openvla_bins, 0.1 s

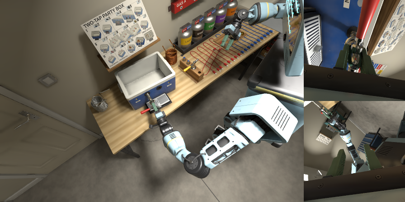R 494 -368 947, -42 90 11, 84 35 42, 42. L 13 33 1031, -40 -78 48, -14 -46 -88, 23. Base. Camera 1079, -16 -46 -87

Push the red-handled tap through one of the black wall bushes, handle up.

128 128 128 128 128 128 96 128 127 128 128 128 128 0 128 128 128
